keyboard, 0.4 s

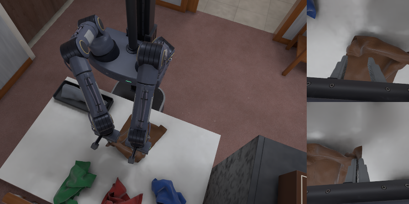R -169 1063 348, 0 100 0, -93 0 37, 3. L -24 1054 294, 0 100 0, -93 0 37, 44. Base. Camera 1940, 4 88 47, 100 -5 0

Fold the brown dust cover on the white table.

R> x3 L> d8 r12 w26 e2
